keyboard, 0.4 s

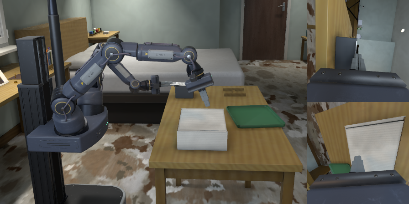R 213 472 1479, 34 94 -5, -93 34 13, 0. L 87 561 2192, 99 0 15, 0 -100 0, 0. Base. Camera 643, -1 30 96, 100 4 0

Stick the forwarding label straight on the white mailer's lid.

L> a7 r66 s18 x1
